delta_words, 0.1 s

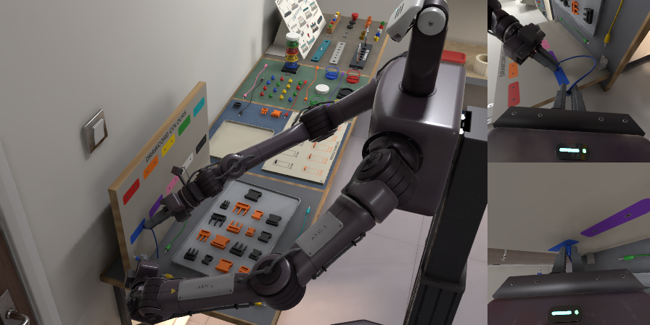R -265 1133 1138, -81 53 -24, 28 71 65, 10. L -268 1133 1000, -20 30 93, -29 89 -35, 10. Base. Camera 1276, 0 63 78, 100 0 0

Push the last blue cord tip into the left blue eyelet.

R left 6 away 3 tipaway 0 close 10 L right 0 close 10 B500500500
